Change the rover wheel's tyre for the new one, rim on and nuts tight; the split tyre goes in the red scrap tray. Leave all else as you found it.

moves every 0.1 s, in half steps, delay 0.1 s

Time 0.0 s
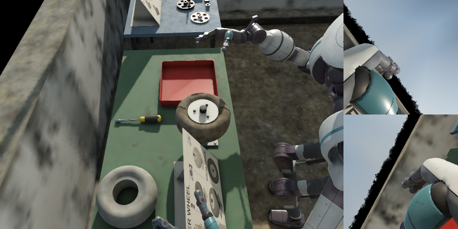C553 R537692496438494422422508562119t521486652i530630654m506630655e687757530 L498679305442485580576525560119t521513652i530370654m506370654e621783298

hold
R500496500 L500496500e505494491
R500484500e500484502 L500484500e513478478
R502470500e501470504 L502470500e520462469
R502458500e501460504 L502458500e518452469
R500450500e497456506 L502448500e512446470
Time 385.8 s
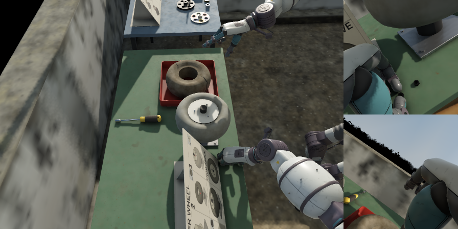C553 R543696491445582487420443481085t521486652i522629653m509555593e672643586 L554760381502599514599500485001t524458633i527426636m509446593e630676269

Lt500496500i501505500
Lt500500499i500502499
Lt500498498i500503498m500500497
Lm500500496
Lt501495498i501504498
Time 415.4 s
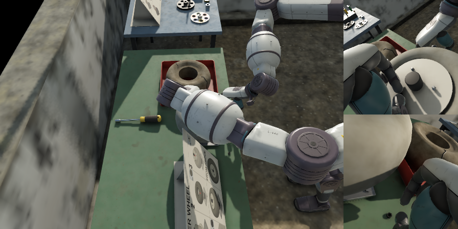C553 R556751444491599490425500566006t525539633i526577635m509554593e608674541 L514717420512599495459501409000t524454633i528430636m509445579e580651328

L504502506496600500500e476492641
L502502506496564498500
L502502504
hold
hold
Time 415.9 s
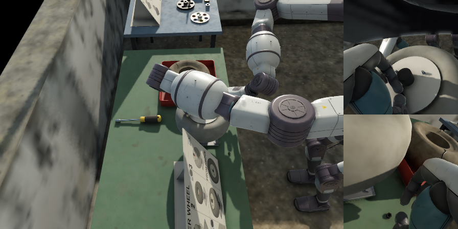C553 R556752444491599490424500566006t525539633i526577635m509554593e608674541 L514717421508599489416500445000t525454633i528430635m509445579e575650355

L500500498500500500500
hold
hold
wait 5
Lt501493496i501506497
L502502498500494500500t500498499i500502499
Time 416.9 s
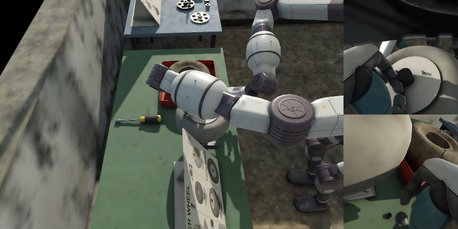C553 R556751444491599490424500566006t525539633i526577635m509554593e608674541 L514717421508599488416500445000t525454633i528430635m509445579e575650355

L500504496500456500500t500501500i500499500
L498504494500416500500e517508385
L498502490500398502500t500501500i500498500
L498498490502394502500i500498500e538496349
L500498492504400502500t501502500i500498500e542488363
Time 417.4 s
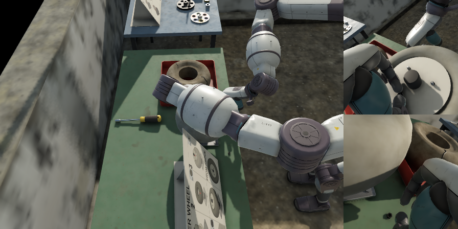C553 R556751444491599490424500566006t525539633i526577635m509554593e608674541 L514717420513599492463498407000t524456633i528429635m509445579e578651336

L500498494504408502500i500498500e543478385
L500496496506418502500t500501500e538456409
L502498496506428502500i499499500m500501505
L502498496502436502500m500502509e523440453
L502500496502440502500m500502509
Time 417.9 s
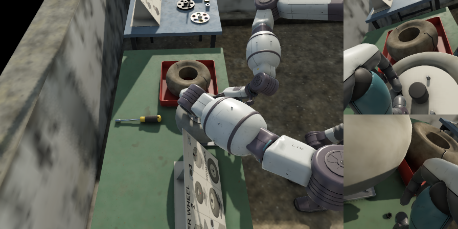C553 R556751444491599490424500566006t525539633i526577635m509554593e608674541 L514717419514599504540498408001t525458633i527426635m509445582e587642310

L502496498502444504500m500500508
L502498498502450502500
L502498498500454502500m500499503
L504500498500454502500m500499502e504466500
L502498500500466502500
